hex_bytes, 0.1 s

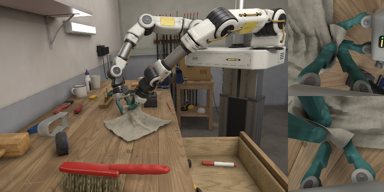R -104 319 949, 23 94 -26, -75 0 -66, 18. L -70 286 922, -52 74 42, -12 -55 83, 2. Camera 1238, -1 25 97, 100 5 0

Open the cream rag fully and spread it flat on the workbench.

80D7F87FE800800800C0F800800800800800800FFF
